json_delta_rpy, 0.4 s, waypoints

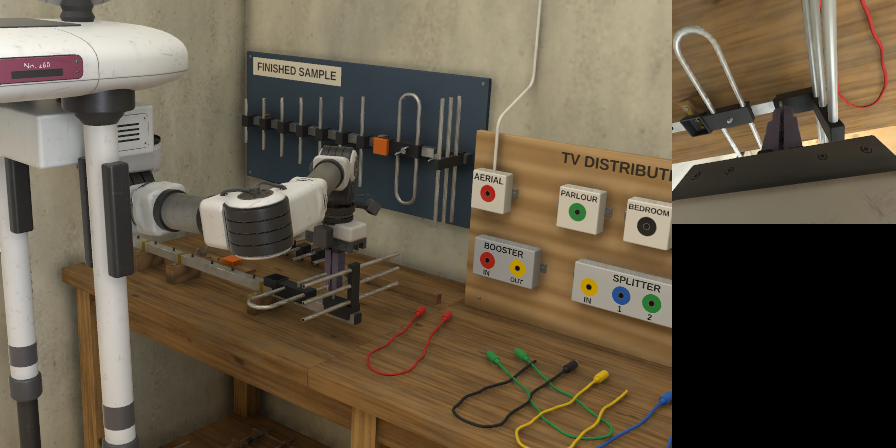R 561 -201 107, 1 0 -100, 5 -100 0, 3. Base. Camera -581 -1287 665, 70 66 -27, 69 -72 3

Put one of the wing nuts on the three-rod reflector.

{"arm": {"position": {"x": -0.9, "y": -1.0, "z": -8.9}, "rotation": {"roll": 0.3, "pitch": 0.3, "yaw": -16.3}, "grip": 0.00}, "base": {"forward": 0.0, "left": -0.2, "turn_left": 0.0}}
